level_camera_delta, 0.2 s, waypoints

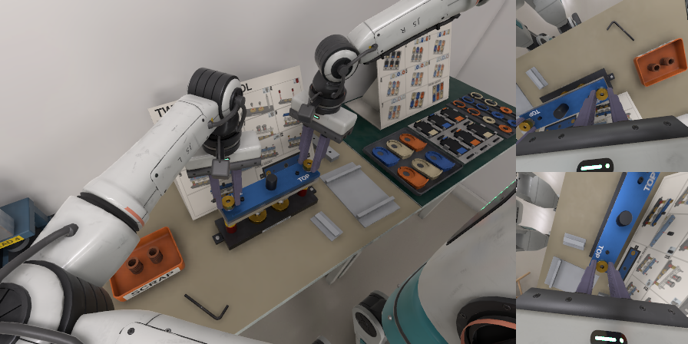R 137 458 429, 0 100 0, -72 0 69, 27. L -55 457 314, 0 100 0, -97 0 -26, 27. Base. Camera 605, 2 76 65, 100 -2 0

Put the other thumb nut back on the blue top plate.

R501501499500522500474 L500503500500522500473 B500500500
